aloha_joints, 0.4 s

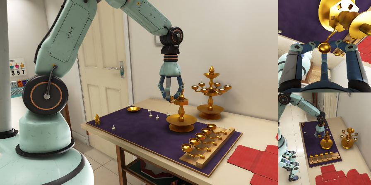R joints 24 16 101 3 58 75, 404 -189 188, -8 1 -100, -19 -98 1, 34, tips 0 -25 146, 21 12 145, -22 12 146. Torso joints 245. Base. Camera -299 -571 418, 76 60 -25, 60 -79 -6
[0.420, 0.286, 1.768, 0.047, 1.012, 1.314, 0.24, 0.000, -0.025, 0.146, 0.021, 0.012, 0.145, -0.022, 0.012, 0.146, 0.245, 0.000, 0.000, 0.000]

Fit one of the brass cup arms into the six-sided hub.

[0.420, 0.283, 1.784, 0.046, 0.987, 1.315, 0.13, 0.000, -0.023, 0.145, 0.019, 0.010, 0.144, -0.019, 0.010, 0.145, 0.245, 0.000, 0.000, 0.000]
